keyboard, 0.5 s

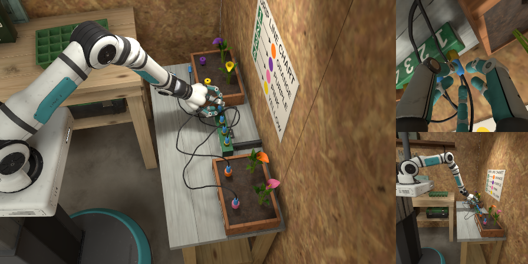R 50 1229 917, 73 67 12, 66 -74 11, 36, tips 0 -24 147, 23 -8 146, 14 21 147, -15 24 147, -23 -8 147. Base. Camera 1342, -2 84 54, 100 2 0

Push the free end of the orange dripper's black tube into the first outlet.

> x25 thumb 0 11 0 index -12 4 0 middle -7 -11 0 ring 8 -14 -1 little 10 3 0
